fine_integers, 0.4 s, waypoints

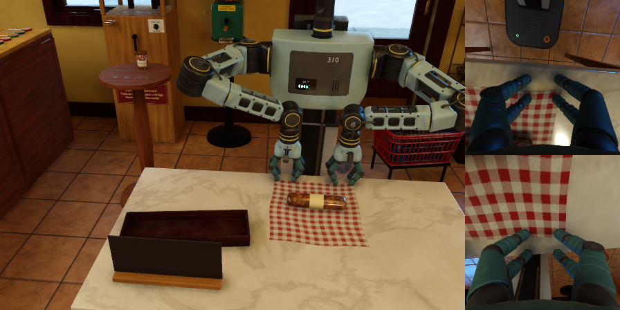R 269 -85 866, -5 0 -100, -5 -100 0, 35, tips 19 -26 131, 19 25 131, -19 25 131, -19 -25 131. L 267 98 865, -5 0 -100, -11 99 0, 33, tips 19 25 130, 19 -24 130, -19 -26 130, -19 24 130. Base. Camera 1441 -95 1606, -86 -12 -50, -14 99 0
26923,-8545,86584,31375,-714,-769,3477,1868,-2603,13089,1857,2494,13093,-1857,2540,13081,-1857,-2496,13089,26658,9792,86510,1708,-30859,-20,3281,1857,2496,13048,1857,-2405,13002,-1857,-2597,12999,-1857,2419,13002,0,0,0

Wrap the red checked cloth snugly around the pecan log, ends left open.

26967,-8315,86390,31335,-707,-835,2791,1870,-2233,13087,1857,2056,13105,-1857,2256,13124,-1857,-2213,13126,26672,9584,86307,1676,-30858,-52,2852,1857,2133,13139,1857,-2245,13100,-1857,-2313,13128,-1857,2220,13138,3,17,1
